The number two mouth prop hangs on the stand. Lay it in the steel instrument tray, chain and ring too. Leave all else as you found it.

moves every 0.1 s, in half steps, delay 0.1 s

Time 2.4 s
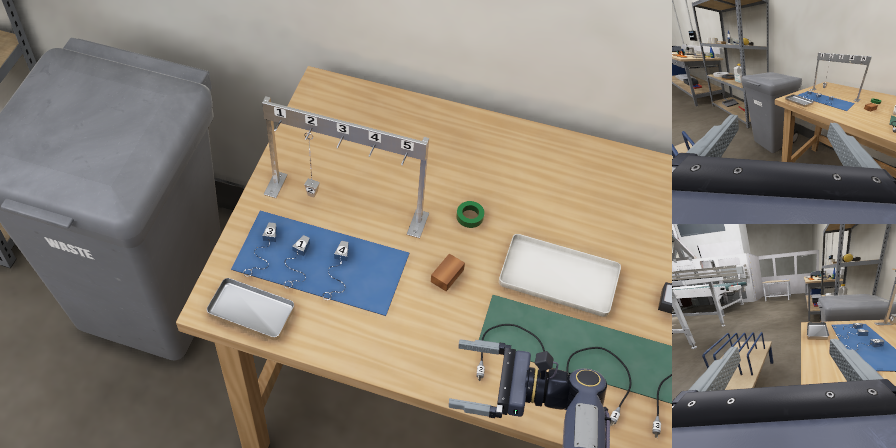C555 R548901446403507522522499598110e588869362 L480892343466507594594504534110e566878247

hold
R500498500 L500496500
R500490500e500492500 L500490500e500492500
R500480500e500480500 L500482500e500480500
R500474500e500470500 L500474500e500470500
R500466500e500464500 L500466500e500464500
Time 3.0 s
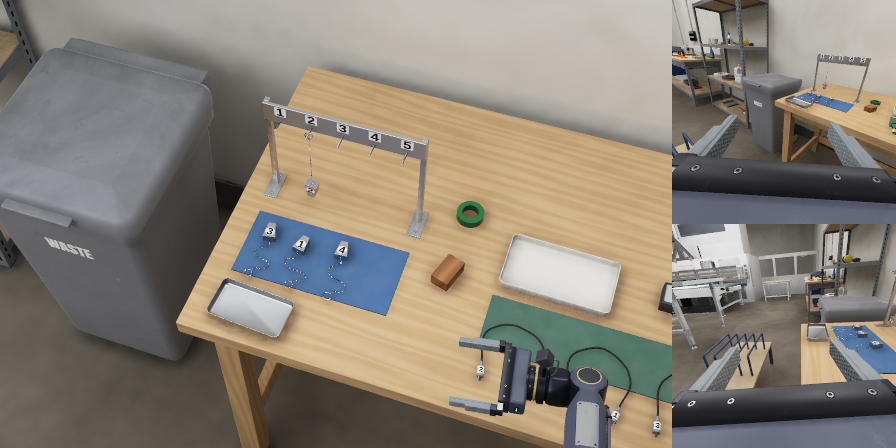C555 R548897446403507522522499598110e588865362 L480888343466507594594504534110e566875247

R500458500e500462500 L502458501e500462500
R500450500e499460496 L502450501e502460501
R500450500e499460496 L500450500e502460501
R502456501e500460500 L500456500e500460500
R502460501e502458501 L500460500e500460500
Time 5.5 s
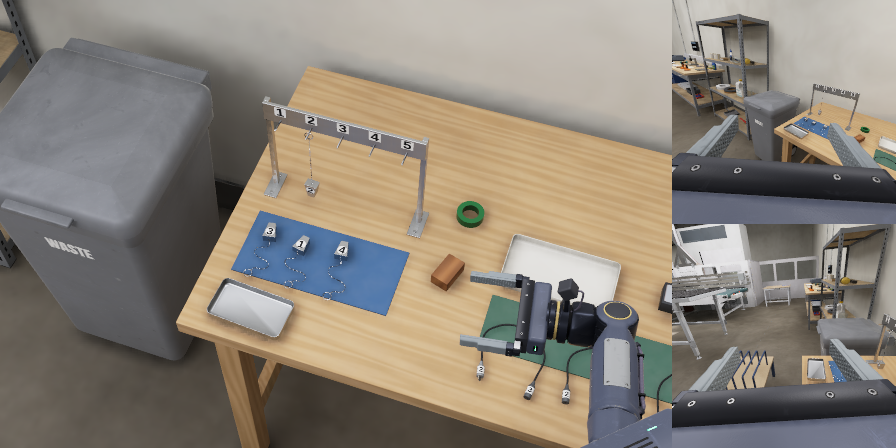C555 R548839446403507522522499598110e588809361 L480831343466507594594504534110e566818247

R502468501e501458504 L500466500e498458499
R502476501e500462506 L499474502e497462501
R500484500e501476504 L499484502e497476501
hold
hold
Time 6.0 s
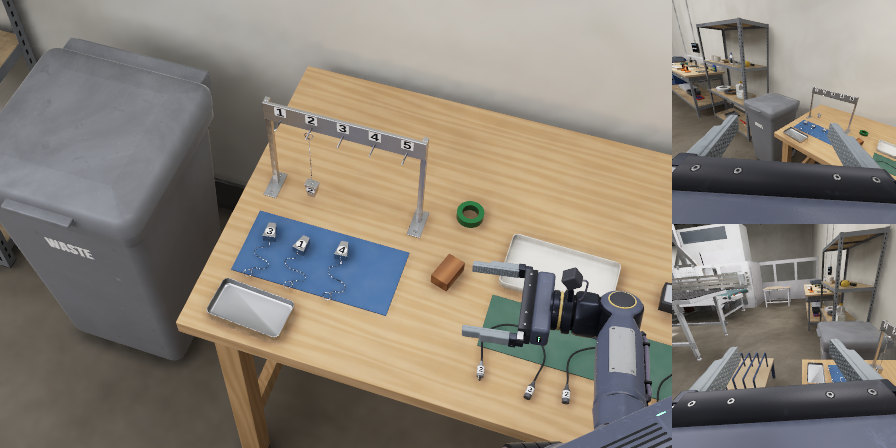C555 R549834446403507522522499598110e588801362 L480825343466507594594504534110e566811247

hold
hold
hold
R490502516497502501460
R479506535493506502460
R468514556489510502460
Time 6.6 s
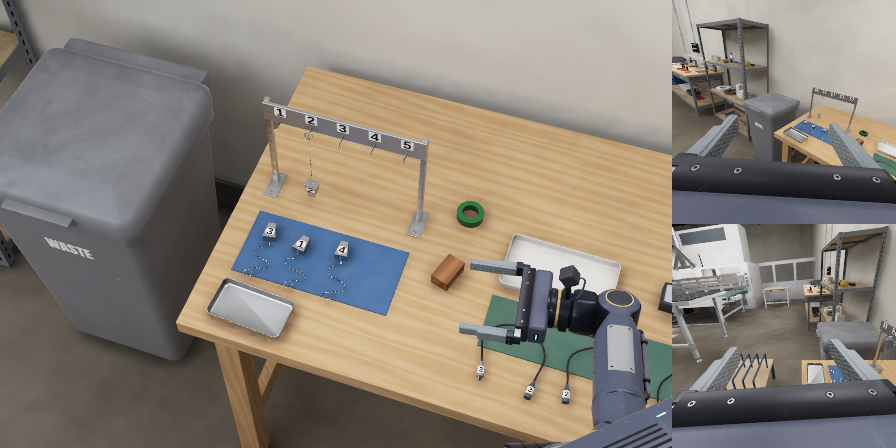C555 R546834449403507524524502597110e588801365 L480825343466507594594504534110e566811247

R460520573484514503500
R450528588480518503460
R445532595478520503460
R442532598477520500467
R442534600473520497500
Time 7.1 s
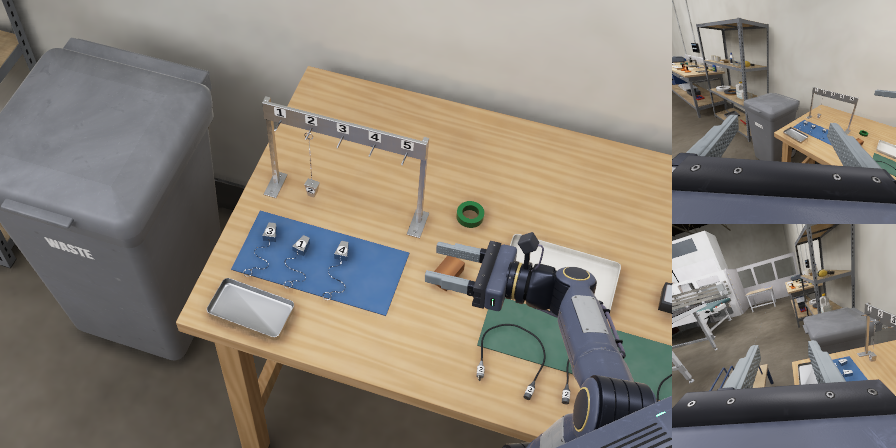C555 R532842473407511536538520590044e589797383 L480825343466507594594504534110e566811247

R443534597471520492500
R439536595467520491500
R437538595465522490500
R437540595465522490500
R440538593467522493500
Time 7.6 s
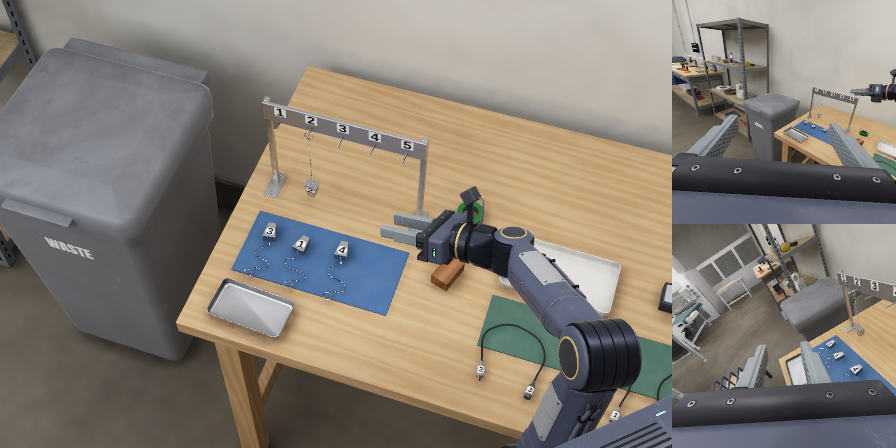C555 R515852499417531546555541573040e586799406 L480825343466507594594504534110e566811247

R440538591468522495500
R442540592468526500500
R442540592473530503500
R442542592478534507500
R444544595483540511500
